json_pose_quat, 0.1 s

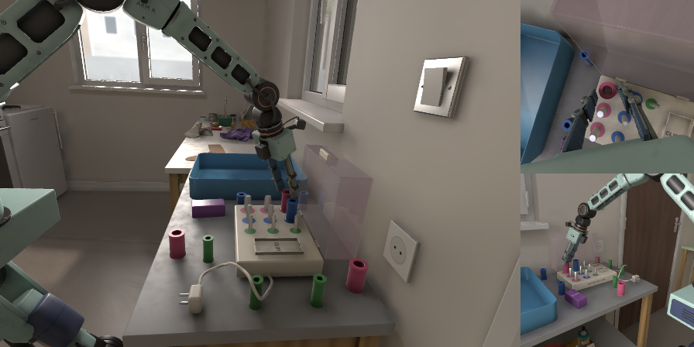R 653 270 122, 33 25 -91, 55 -84 -3, 47. Base. Camera 504 -469 415, 9 94 -32, 100 -8 5
{"arm": {"position": [0.653, 0.270, 0.122], "rotation": [0.075, -0.938, -0.275, -0.197], "gripper": 0.047}, "base": [0.000, 0.000, 0.000]}

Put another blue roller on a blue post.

{"arm": {"position": [0.629, 0.279, 0.149], "rotation": [0.074, -0.937, -0.284, -0.188]}}
